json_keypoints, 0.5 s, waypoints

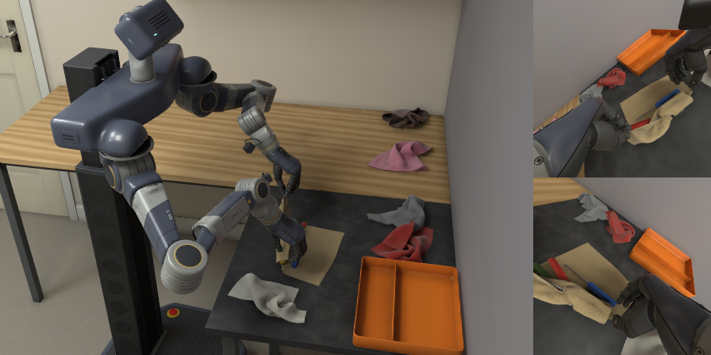R 427 -43 70, -17 11 -98, 97 18 -15, 20, tips 15 30 124, 21 64 125, 4 66 125, -13 67 122, -28 68 110. L 375 143 128, 0 -9 -100, -100 4 0, 0, tips 16 -43 125, 24 -51 126, 4 -46 124, -13 -47 122, -27 -49 109. Base. Camera 761 -1295 1129, -25 81 -54, 96 29 -1
{"right": {"points": [447.2, -56.7, 187.5, 407.6, -46.5, 72.9, 446.4, -39.5, 67.1], "thumb": [15.2, 30.2, 123.8], "index": [20.8, 64.0, 125.2], "middle": [3.6, 66.2, 125.4], "ring": [-12.6, 66.6, 121.6], "little": [-27.6, 68.2, 109.6]}, "left": {"points": [375.6, 154.2, 247.9, 365.2, 143.6, 128.4, 385.1, 142.8, 128.4], "thumb": [16.4, -42.6, 124.5], "index": [23.9, -51.1, 126.0], "middle": [4.1, -45.7, 124.5], "ring": [-12.8, -46.6, 121.8], "little": [-27.1, -48.9, 109.3]}, "base": [0.0, 0.0, 0.000]}

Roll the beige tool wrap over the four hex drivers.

{"right": {"points": [445.4, -43.7, 170.9, 404.8, -28.9, 56.9, 446.3, -21.4, 51.1], "thumb": [15.1, 27.2, 124.0], "index": [21.3, 65.7, 125.4], "middle": [3.6, 65.3, 125.4], "ring": [-12.6, 66.5, 121.6], "little": [-27.5, 67.9, 109.6]}, "left": {"points": [375.7, 153.7, 248.1, 364.9, 144.1, 128.6, 384.9, 143.2, 128.5], "thumb": [17.2, -63.9, 114.6], "index": [19.6, -36.0, 120.1], "middle": [4.8, -41.8, 121.6], "ring": [-12.8, -46.5, 121.8]}}
